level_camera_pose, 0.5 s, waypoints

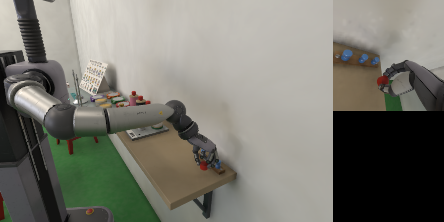R 120 404 542, 0 100 0, 97 0 -26, 19, tips 12 24 105, 21 55 105, 6 56 105, -9 36 46. Base. Camera 462, 0 38 93, 100 1 0
R530601386500600500597500474019t500500500i500500500m500500500r500500500 B500500500

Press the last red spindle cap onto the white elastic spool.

R510586427499600500600501492004t502518494i498492497m499491497
